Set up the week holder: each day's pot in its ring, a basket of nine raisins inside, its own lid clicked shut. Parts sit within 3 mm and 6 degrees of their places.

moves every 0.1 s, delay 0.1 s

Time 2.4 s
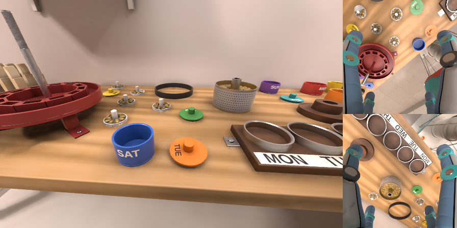C528 R563472290500600500400500507126t500427623i572500623m500572623r428500623e625432254 L480458311500600500600500494126t500573623i573500623m500427623r427500623e415417283 E504528

R500499499 L500499499
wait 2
Re501497500 Le499497501
R500499499e501495500 Le498495501
Re501493500 Le498493501
R500500499e502493500 L500500499e498493502
Re502491500 Le497491502
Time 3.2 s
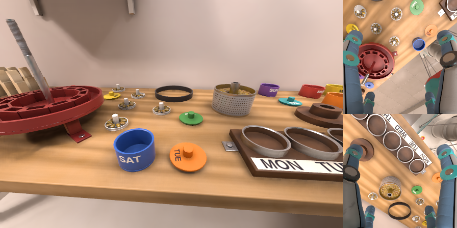C528 R563476290500600500400500507126t500427623i572500623m500572623r428500623e625433254 L480461311500600500600500494126t500573623i573500623m500427623r427500623e415419283 E504528

Re502490500 Le497490502
R500500499e502489501 Le497489502
Re502488501 Le497488502
Re502488501 L500500499e497488503
Re502487502 Le498487503
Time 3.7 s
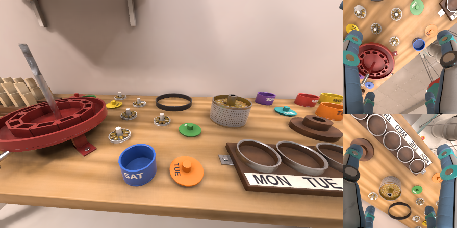C528 R563485290500600500400500507126t500427623i572500623m500572623r428500623e626436255 L480470311500600500600500494126t500573623i573500623m500427623r427500623e413422284 E504528

Re502486502 Le498486503
Re501486502 Le498486504
Re501486503 Le498487504
Re501486503 Le498487504
Re501487503 Le499486504
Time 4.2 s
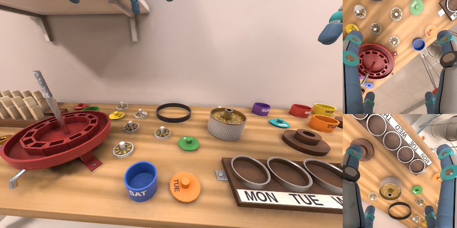C528 R563497290500600500400500507126t500427623i572500623m500572623r428500623e627441256 L480482311500600500600500494126t500573623i573500623m500427623r427500623e413426286 E504528

Re501487504 Le499486504
Re500487504 Le499486504
Re500487504 Le499487504
R500498500e500488504 L499498499e500487504
Re500488504 Le500487504
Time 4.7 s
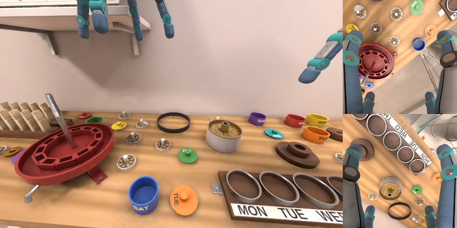C528 R563509290500600500400500507126t500427623i572500623m500572623r428500623e627445258 L480494311500600500600500494126t500573623i573500623m500427623r427500623e412431288 E504528

Re500488504 Le500488504
Re500489504 Le501489504
Re500491504 Le501490504
Re500492503 L500498499e501491503
Re500493503 Le500493503
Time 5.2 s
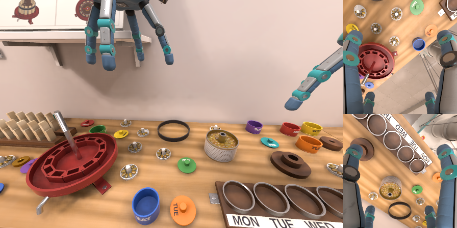C528 R564519291500600500400500507126t500427623i572500623m500572623r428500623e627449260 L480504312500600500600500494126t500573623i573500623m500427623r427500623e413434291 E504528

hold
R499497499e500496502 Le500495502
Re501497501 L500498498
hold
hold
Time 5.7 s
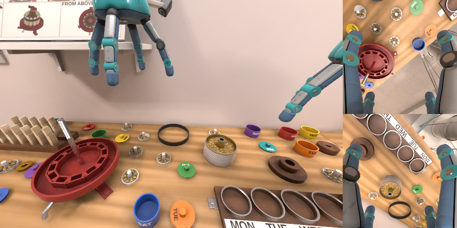C528 R563523291500600500400500507126t500427623i572500623m500572623r428500623e627451261 L480508311500600500600500494126t500573623i573500623m500427623r427500623e413436292 E504528

R500498499
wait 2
E492501
E468505
E435511
E402516
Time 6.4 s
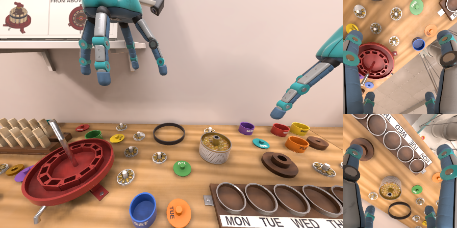C529 R559523295500600500400500500126t500427623i572500623m500572623r428500623e624451270 L474508310500600500600500501126t500573623i573500623m500427623r427500623e409436286 E500529

E380520
E375520
E387518
E415514
hold
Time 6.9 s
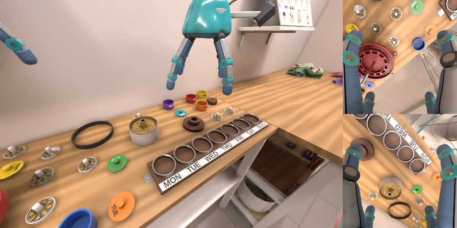C534 R510520317500600500417500444126t500427623i572500623m500572623r428500623e578449334 L432506282500600500582500557126t500573623i573500623m500427623r427500623e392434225 E466534

hold
hold
hold
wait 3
E504500
E520499
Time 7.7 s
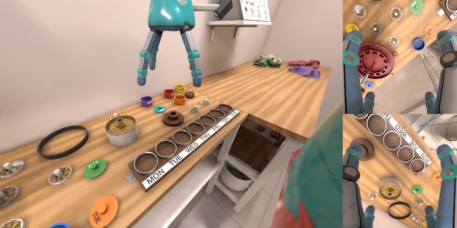C536 R499520318500600500425500434126t500427623i572500623m500572623r428500623e565448342 L426505274500600500575500567126t500573623i573500623m500427623r427500623e393433212 E459536

E547499
E579498
E610497
E634496
E651496
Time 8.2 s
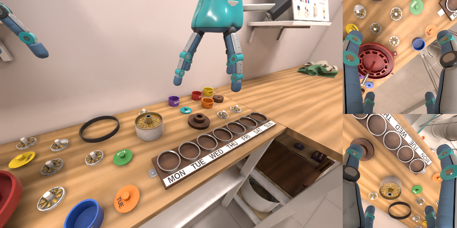C535 R524520315500600500409500458126t500427623i572500623m500572623r428500623e594449320 L441505292500600500590500543126t500573623i573500623m500427623r427500623e393433242 E475535

E659496
E658496
E647496
E628496
E600497
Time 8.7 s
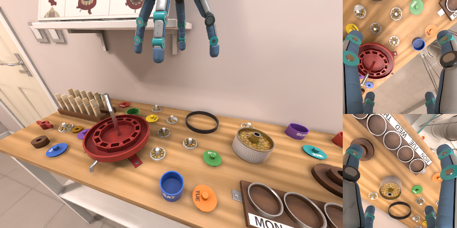C534 R580521269500600500407500537126t500427623i572500623m500572623r428500623e631449221 L507506314500600500593500464126t500573623i573500623m500427623r427500623e437434316 E522534

E567498
hold
hold
hold
hold
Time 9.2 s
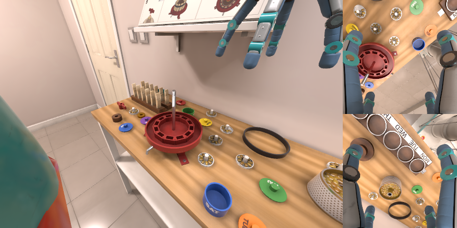C533 R589521237500600500427500568126t500427623i572500623m500572623r428500623e620449174 L537506305500600500574500433126t500573623i573500623m500427623r427500623e473434332 E543533

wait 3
E493502
E473507
E443514
E410522
E381530
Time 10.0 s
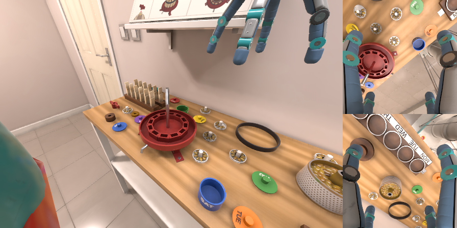C535 R588520245500600500421500561126t500427623i572500623m500572623r428500623e624449185 L530505309500600500580500439126t500573623i573500623m500427623r427500623e464434330 E538535

E361535
E350538
E350538
E360535
E382530
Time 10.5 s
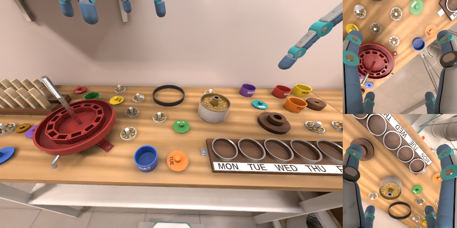C545 R555516300500600500400500495126t500427623i572500623m500572623r428500623e622445279 L470502311500600500600500506126t500573623i573500623m500427623r427500623e406430283 E497545

E412522
E448514
hold
hold
hold
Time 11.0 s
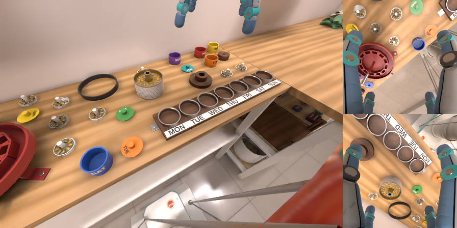C552 R518514319500600500413500451126t500427623i572500623m500572623r428500623e588443329 L437499291500600500587500550126t500573623i573500623m500427623r427500623e392427238 E471551

hold
hold
hold
R502503506t500504500i496500500m500496500r504500500 Lt500496500i496500500m500504500r504500500
R504510514t500512500i488500500m500488500r512500500 Lt500488500i488500500m500512500r512500500
R508518527500499501500 Lt500488500i488500500m500512500r512500500
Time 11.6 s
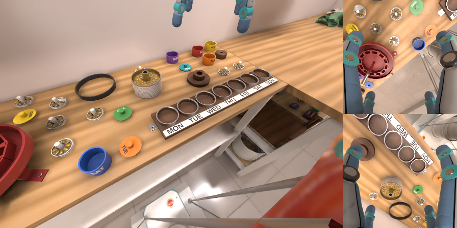C552 R518515321500600500413500451126t500430623i570500624m500570624r430500624e587443330 L437499291500600500586500550126t500570623i570500623m500430623r430500623e392427237 E470552

R512525537500497501500t500510499i490500499m500490499r510500499 Lt500490500i489500500m500511500r511500500
R515528542500495500500t500507499i490500499m500490499r510500499 Lt500494500i489500500m500511500r511500500
R517528543500495500500t500505500i489500500m500489500r511500500e506512500 Lt500495500i489500500m500511500r511500500
R517528543500495500500t500505500i488500500m500488500r512500500 Lt500495500i489500500m500511500r511500500
R517527543501494501500t500506500i494500500m500495500r505500500 Lt500494500i496500500m500504500r504500500
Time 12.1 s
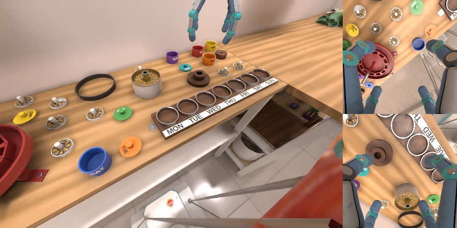C552 R525530342500600499417500445094t500444623i552500623m500552623r448500623e592450330 L437499291500600500586500550094t500556624i552500624m500448624r448500623e392428237 E470552

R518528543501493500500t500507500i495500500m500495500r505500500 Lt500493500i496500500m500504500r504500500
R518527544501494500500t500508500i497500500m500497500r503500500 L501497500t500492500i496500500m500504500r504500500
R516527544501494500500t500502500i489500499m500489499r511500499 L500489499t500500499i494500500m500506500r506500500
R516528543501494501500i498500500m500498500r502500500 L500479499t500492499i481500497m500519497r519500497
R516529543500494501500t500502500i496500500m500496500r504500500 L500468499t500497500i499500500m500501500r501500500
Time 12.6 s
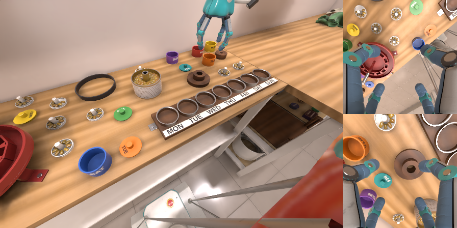C552 R534546366500600500424500436076t500453623i542500623m500542623r458500623e591459331 L436497291500600500586500550079t500548623i544500623m500456623r456500623e392427237 E470552

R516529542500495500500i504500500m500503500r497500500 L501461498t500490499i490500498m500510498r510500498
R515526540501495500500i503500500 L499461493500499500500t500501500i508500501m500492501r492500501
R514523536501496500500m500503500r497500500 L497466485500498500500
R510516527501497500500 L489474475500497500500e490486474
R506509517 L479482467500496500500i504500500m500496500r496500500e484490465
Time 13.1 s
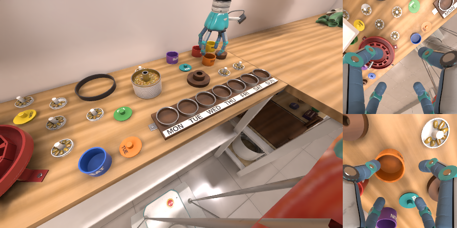C552 R542560387500600499430499429076t500455623i544500623m500544623r456500623e581474333 L435479287500600500585500552072t500544623i542500623m500458623r458500623e392420231 E470552

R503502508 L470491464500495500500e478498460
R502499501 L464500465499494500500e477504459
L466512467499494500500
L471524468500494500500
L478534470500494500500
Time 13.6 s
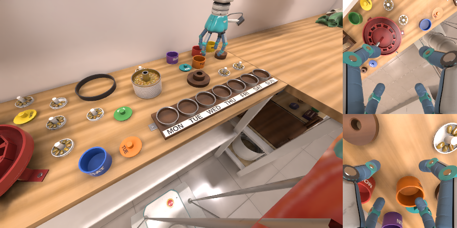C552 R543562390500600500430500428076t500455623i544500623m500545623r455500623e577477334 L419480269500600500580500560076t500545623i545500623m500455623r455500623e381419210 E470552

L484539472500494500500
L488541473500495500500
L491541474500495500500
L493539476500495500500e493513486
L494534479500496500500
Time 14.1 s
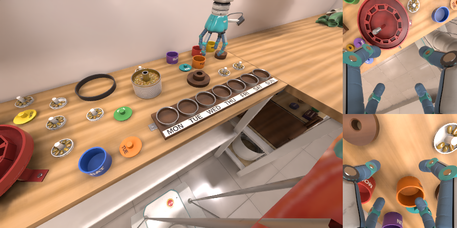C552 R543562390500600500430500428076t500455623i544500623m500545623r455500623e577477334 L411504253500600500573500569076t500545623i545500623m500455623r455500623e372430196 E470552

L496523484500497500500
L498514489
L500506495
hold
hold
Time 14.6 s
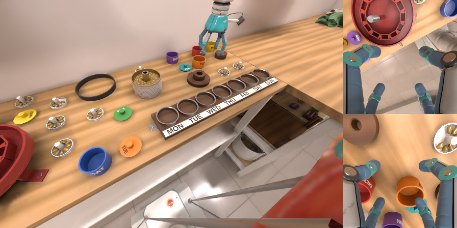C552 R543562390500600500430500428076t500455623i544500623m500545623r455500623e577477334 L410511249501600500571499571076t500545623i545500623m500455623r455500623e371433193 E470552

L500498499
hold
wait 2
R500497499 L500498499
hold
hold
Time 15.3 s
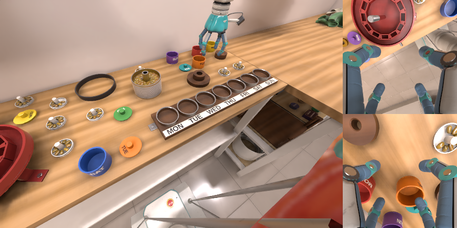C552 R543561390500600500430500428076t500455623i544500623m500545623r455500623e577477334 L409511249500600500571500571076t500545623i545500623m500455623r455500623e371433193 E470552

L501498499
R501499500
R498499498
R492500495500499500500
R484500491e493496502 L500499499
R477501488
R477500488
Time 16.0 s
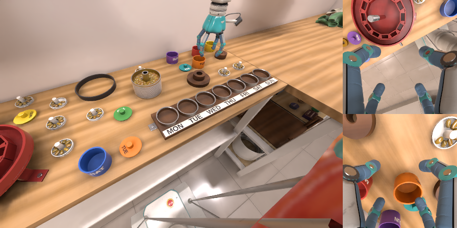C552 R540562388500600500431500428076t500455623i545500623m500545623r455500623e576476334 L410511249500600500571500571076t500545623i545500623m500455623r455500623e371433192 E470552

R483500490
R491499495
hold
hold
hold
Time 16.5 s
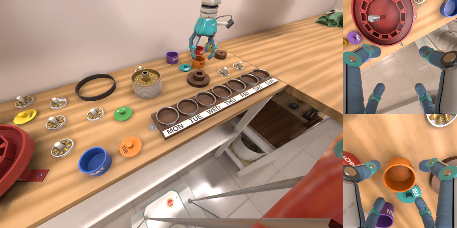C552 R532563385500600500431500428076t500455623i545500623m500545623r455500623e573476335 L409511248500600500571500571076t500545623i545500623m500455623r455500623e371433192 E470552

R500506499t500505500i495500500m500495500r505500500
R500514499
R499516499t500505500i495500500m500495500r505500500
R500513499t500505500i495500500m500495500r505500500
R500507499t500505500i495500500m500495500r505500500
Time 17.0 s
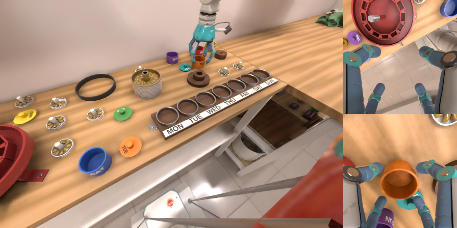C552 R532568385500600500431500428067t500460623i540500623m500540623r460500623e571480334 L409511248500600500571500571076t500545623i545500623m500455623r455500623e371433192 E470552

R500503499t500505500i495500500m500495500r505500500
Rt500505500i495500500m500495500r505500500
Rt500505500i495500500m500495500r505500500
Rt500505500i495500500m500495500r505500500
R501497499t500503499i496500499m500496499r504500499
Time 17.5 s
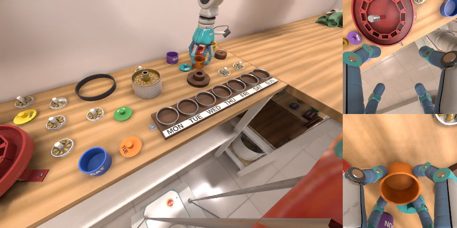C552 R532570384500600500431500428055t500466623i534500623m500535623r466500623e570482334 L409511248500600500571500571076t500545623i545500623m500455623r455500623e371433192 E470552

R501493499t500508498i488500497m500488497r512500497
R500487497t500513495i481500493m500480493r519500493
R497479487t500514495i480500493m500479493r521500493
R495475474
R493475463e521471501
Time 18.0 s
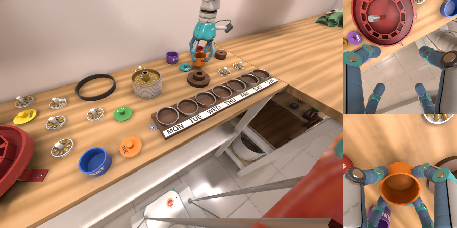C552 R531564381500600500431500428052t500468623i533500623m500533623r467500623e574477334 L409511248500600500571500571076t500545623i545500623m500455623r455500623e371433192 E470552

R492477455500499500500
R491483451
R490489450
R490496449
R490500449
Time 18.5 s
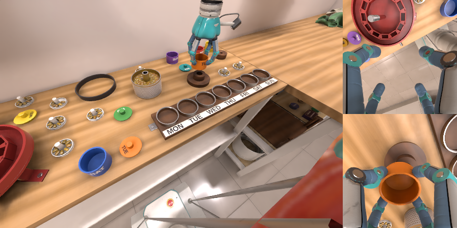C552 R526556357500600501431500427052t500468623i533500623m500533623r467500623e584465334 L409511248500600500571500571076t500545623i545500623m500455623r455500623e371433192 E470552

R490504449
R489506449
R487505449
R486502451e483507503
R486500455e481507503
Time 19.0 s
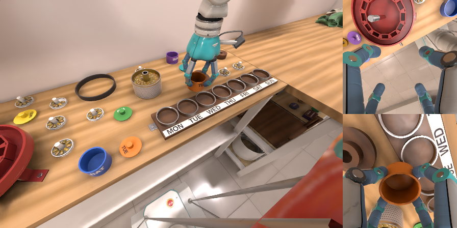C552 R520558330499600500431500427052t500468623i533500623m500533623r467500623e582467334 L409511248500600500571500571076t500545623i545500623m500455623r455500623e371433192 E470552

R486499462e481506503
R490500472e484506502
R494501483e490506501
R498501492e496505500
R499499497e499502500
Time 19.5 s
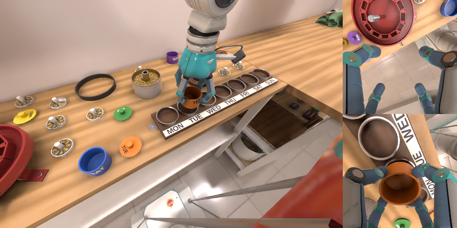C552 R514559315499600500431500427052t500468623i533500623m500533623r467500623e574469335 L409511248501600500571500571076t500545623i545500623m500455623r455500623e371433192 E470552

hold
hold
R499503501500500499500
R497507502
R498507501
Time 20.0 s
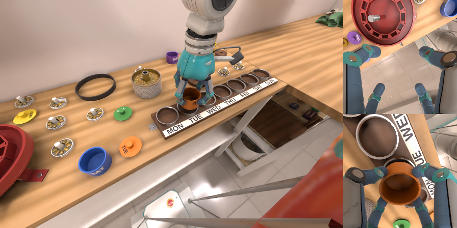C552 R513560315500600500431500427052t500468623i533500623m500533623r467500623e573471335 L409511248500600500571500571076t500545623i545500623m500455623r455500623e371433192 E470552

R499505500
R500506499
R501509499
R501510500
R500509500
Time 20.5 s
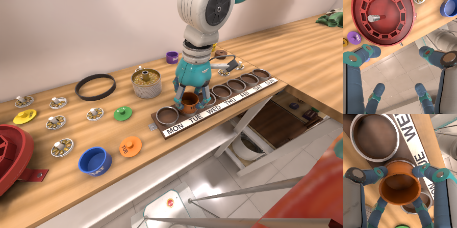C552 R513565315500600500431500427052t500468623i533500623m500533623r467500623e572474335 L409511248500600500571500571076t500545623i545500623m500455623r455500623e371433192 E470552

R500506499
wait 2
R500499500t500507498i490500497m500490497r510500497
Rt500501500i499500500m500499500r501500500
R500498500t500499500i501500500m500501500r499500500
Rt500497500i502500500m500502500r498500500
Rt500496500i503500500m500503500r497500500
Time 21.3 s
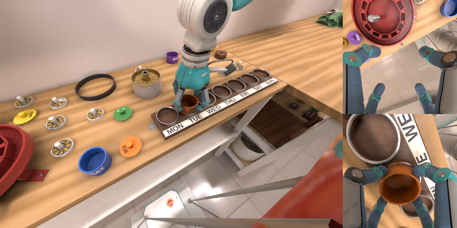C552 R513567315500600500431500427056t500465623i535500623m500535623r465500623e571475335 L409511248500600500571500571076t500545623i545500623m500455623r455500623e371433192 E470552

R501497500t500492500i508500500m500508500r492500500
R501491500t500492500i509500500m500509500r491500500
R500485499t500494500
R496482496
R491482492t500498500
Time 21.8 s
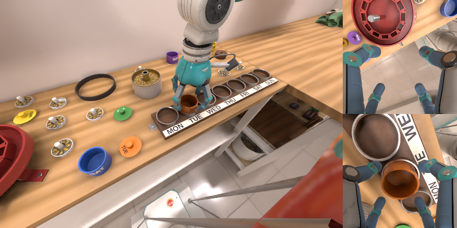C552 R513563315500600500431500427074t500457623i543500623m500544623r457500623e572473335 L409511248500600500571500571076t500545623i545500623m500455623r455500623e371433192 E470552

R479486484
R467492475
R460496470
R458500468
R458502468
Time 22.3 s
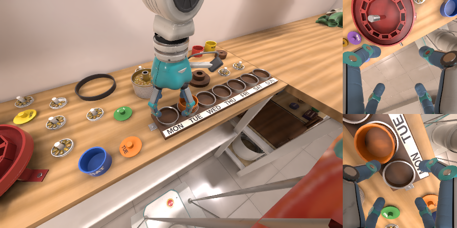C552 R497558304500600500431500427076t500455623i544500623m500545623r456500623e559474335 L409511248500600500571500571076t500545623i545500623m500455623r455500623e371433192 E470552

R458503468e450511486
R458502467
R458503467500500500500
R459503467
R460503468500501500500
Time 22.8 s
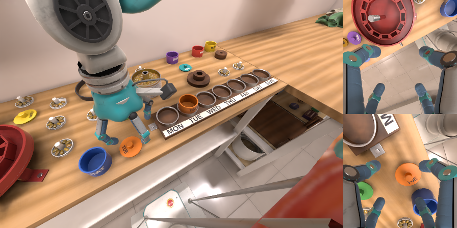C552 R475561287501600500431500427076t500455623i544500623m500545623r456500623e532481327 L409511248500600500571500571076t500545623i545500623m500455623r455500623e371433192 E470552

R462503469
R466502473
R476501480
R486500488
R494500495
